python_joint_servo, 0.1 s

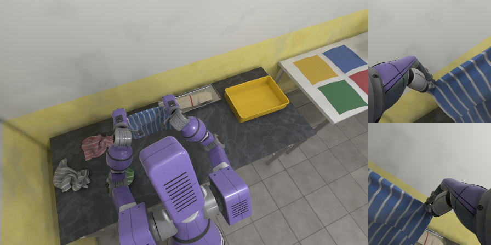R joints 71 18 -30 117 7 -98 35, 575 -113 402, 49 -3 -87, 87 -4 49, 0, tips 15 42 123, 22 52 126, 4 51 125, -13 47 121. L joints 67 15 -21 115 10 -93 24, 586 119 403, 49 -3 -87, -87 4 -49, 0, tips 16 -42 124, 23 -54 127, 7 -51 125, -13 -47 122. Torso joints 499. Base. Camera -34 36 1308, 45 -19 -87, -38 -92 0
right.servo_j([1.235, 0.320, -0.515, 2.035, 0.125, -1.713, 0.611])
right.gripper.move(0.000)
right.move_thumb(0.015, 0.042, 0.123)
right.move_index(0.022, 0.052, 0.126)
right.move_middle(0.004, 0.051, 0.125)
right.move_ring(-0.013, 0.047, 0.121)
left.servo_j([1.176, 0.262, -0.369, 2.003, 0.178, -1.630, 0.423])
left.gripper.move(0.000)
left.move_thumb(0.016, -0.042, 0.124)
left.move_index(0.023, -0.054, 0.127)
left.move_middle(0.007, -0.051, 0.125)
left.move_ring(-0.013, -0.047, 0.122)
torso.move(0.499)
base.move(0.000, 0.000, 0.000)

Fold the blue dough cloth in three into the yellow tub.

right.servo_j([1.234, 0.323, -0.513, 2.035, 0.128, -1.712, 0.610])
right.move_thumb(0.020, 0.073, 0.106)
right.move_index(0.018, 0.026, 0.113)
right.move_middle(0.005, 0.041, 0.119)
left.servo_j([1.177, 0.261, -0.371, 2.002, 0.176, -1.631, 0.423])
left.move_thumb(0.020, -0.078, 0.104)
left.move_index(0.018, -0.028, 0.114)
left.move_middle(0.005, -0.039, 0.120)
base.move(0.000, -0.004, 0.000)
